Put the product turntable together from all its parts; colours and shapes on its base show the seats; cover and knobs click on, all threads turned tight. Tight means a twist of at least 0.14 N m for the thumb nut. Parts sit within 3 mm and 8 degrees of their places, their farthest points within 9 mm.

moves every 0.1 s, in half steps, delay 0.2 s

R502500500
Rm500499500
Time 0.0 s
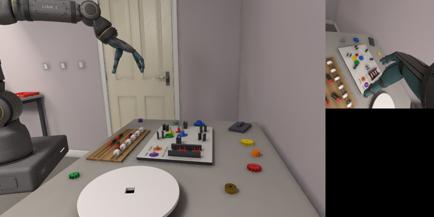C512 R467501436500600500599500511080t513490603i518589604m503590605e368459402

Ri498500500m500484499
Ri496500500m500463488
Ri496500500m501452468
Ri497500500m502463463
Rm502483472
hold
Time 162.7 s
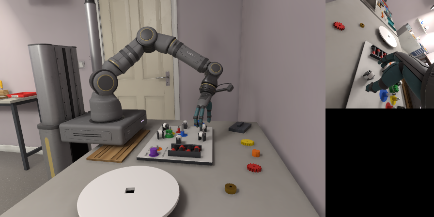C512 R539554441500600500443500418058t513504605i520575605m505574605e484472480

R591500566500418498500t500513500i500488500m500490500
R592502570500416498500i500495500m500495500
R592506570500416498500t500503500i500495500m500496500
R591514568500416500500i500499500m500499500
R593524568500416500500t500502499i500497499m500497499
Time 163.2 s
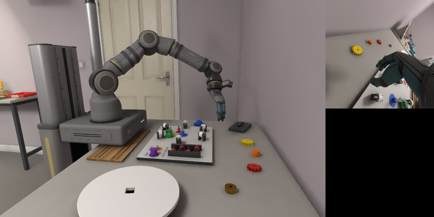C512 R560554457500600499505499400030t513518604i520561605m505561605e484475485

R593532568500416500500t500502500i500499500m500499500
R591534566502420500500t500503500i500498500m500498500
R586532563502424500500t501506499i500497500m500497499
R567524547501438498500t500499500i501500500m500501500
R545514530501458498500t500499500i500501500
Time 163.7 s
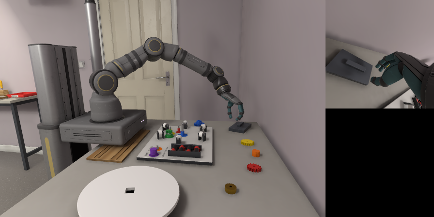C512 R581561473499600499565500424024t513521604i520558605m505558605e490484484

R522506515501478498500
hold
hold
hold
R499500496
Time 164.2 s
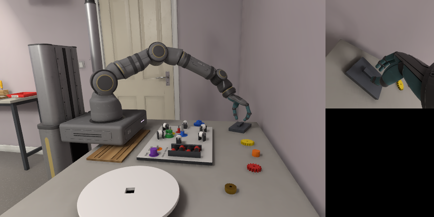C512 R587563478500600499578499438026t513520604i520559605m505559605e492487483

R501512498t500501500m500499500
R501522498502500501500t500508498i500496499m500496499
R500528498t500503500i500496500m500496500
R500526498t500505499i500497499m500498499
R500520498t500498501i500501501m500500501
R500514498t500501501i500497501m500496501
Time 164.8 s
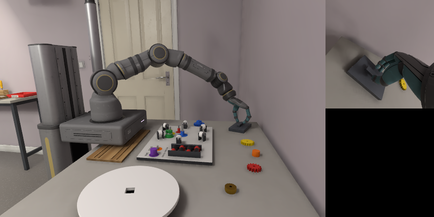C512 R587568478500600500578500438018t513525604i520556605m505556605e494489482

Rt500501501m500497501
Rt500503501i500495500m500495500
Rt500504500i500493499m500494499
Rt499500500i500493499m500495500
Rt500499500i500494500m500497500
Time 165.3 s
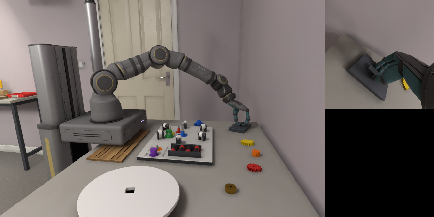C512 R587569478500600500578500438013t513526605i520552606m505551605e494490483

Rt500508498i499497499m500497499
Rt502518494i499495498m500495497
R500500498t503527490i498491496m500491495
R497488495500502500500t503525489i498490495m499490494
R488468486500506500500i498488495m499489494
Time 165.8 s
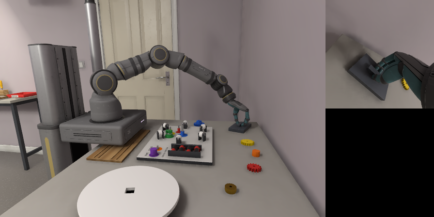C512 R587570478500600500578500438009t513528604i520550605m506550605e494490483

R460436463500518500500t502523490
R430412435500530500500
R404420411500542500500
R390444396500550500500
R382472391500554502500
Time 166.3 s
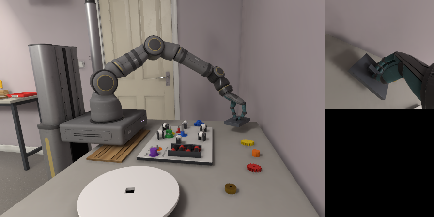C512 R576556468501600500567500425008t513529604i520550605m505550605e486475482

R380488390500554502500
R380498390500554502500
R381500387499554502500
R382500389499554502500
R381500387499554502500
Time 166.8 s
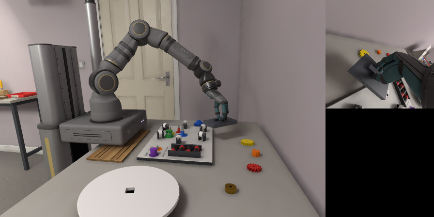C512 R549553443501600501530501405008t513529604i520550605m505550605e474463479

R379502388500556500500
R382504391500554500500
R393508403500548502500
R411514417499540502500
R443522446499526502500
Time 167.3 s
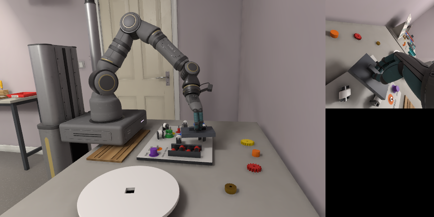C512 R522554418501600501488501401008t513529604i520550605m505550605e469457474

R472526472498514500500
R492526492
R500522498
R502514500
R502508500
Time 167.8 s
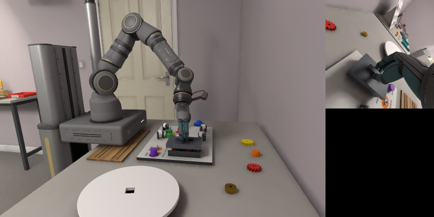C512 R515559411500600500476500403008t513529604i520550605m505550605e472459473

hold
hold
hold
R500500498504500499500
R499500496510500498500
R499504494510502498500
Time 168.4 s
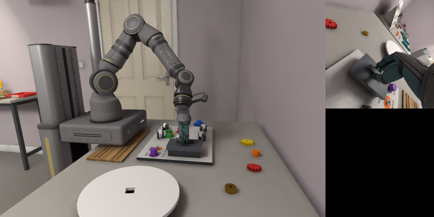C512 R515560411500600500476501403008t513529604i520550605m505550605e473460473

R499506496
R500510498502500500500t503523490
R500512500
R500514498
R500514498
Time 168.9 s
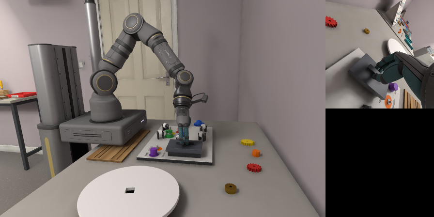C512 R515562411502600505476505403008t513529604i520550605m505550605e474460471

R502512500
R500512500
R500516500
R500520500
R500524500
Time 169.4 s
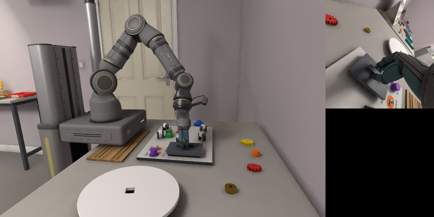C512 R515564411502600504476505403008t513528604i520549605m505549604e475461471

R500528500
R500530500
R503502497500500500500
hold
hold
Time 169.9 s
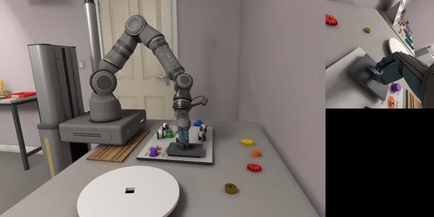C512 R515564411503600504476505403008t513527604i520548604m505548604e476461471

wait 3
R503500497t503523491i498491497m499492496
R501498498t501511497i499496499m500496499
Rt500499500i500501500m501500500
R501498498m500501500
Rt500499500i500502500m500502500
R501496498t500499500i500502500m500502500
R501486498t500497500i500503500m500503500
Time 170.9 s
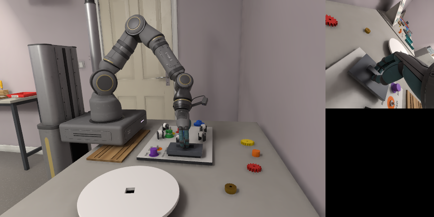C512 R515564411503600504476504403012t512524605i520549605m505550605e475461472

R503474497
R512464499500496500500
R531462499500490500500i500503500m500503500
R567472498499476502500t501495499i500509500m500509500
R606488494499464502500t501492500i500511501m500511501
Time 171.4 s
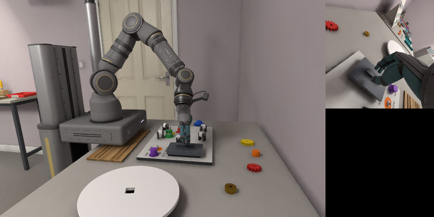C512 R517558410503600504479504402018t512522605i520553605m505553605e472459471

R634500493498456500500i500509501
R647506492498452500500i500505500m500505500
R649514494498450499500
R648528492498448499500i500501500m500501500
R643540493498450499500
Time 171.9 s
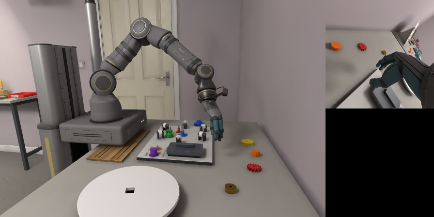C512 R546557409500600503512503401037t513514605i520564605m505564605e483468467

R632544494498454499500
R598536494498468499500
R561522497499480496500
R527510500499490496500
hold
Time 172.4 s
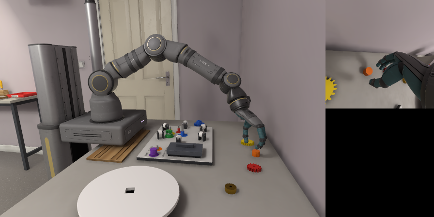C512 R573565408499600501541501409038t513514605i520564606m505565605e495484458

hold
R500500498
hold
R500502498t500503500i500498500m500498500
R500510498t500506499i500497499
R500522498t500503500i500497500m500498500
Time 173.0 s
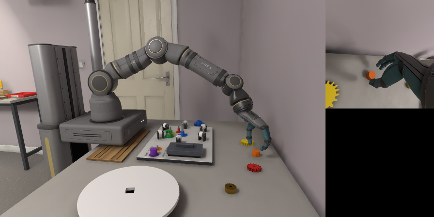C512 R574566408500600500543500410037t513514605i520564606m505564605e495485458

R500526498t500503500
R500526498t500507499i500497500m500496499
R500520498t500504500i500496500m500495500
R500514498t500504500i500495500m500495500
Rt500502500i500495500m500496500
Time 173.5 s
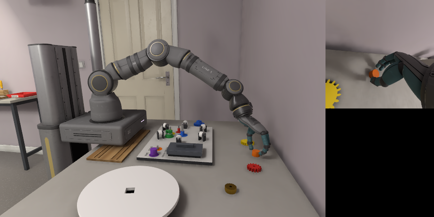C512 R574571408500600500543500410025t513522604i520559605m505560605e496488458

R500502500t500503500i500495500m500495500
Rt500504500i500495500m500495500
Rt500499500i500499500m500495500
Rt500505499i499498499m500499499
Rt501512497i499495498m500497498
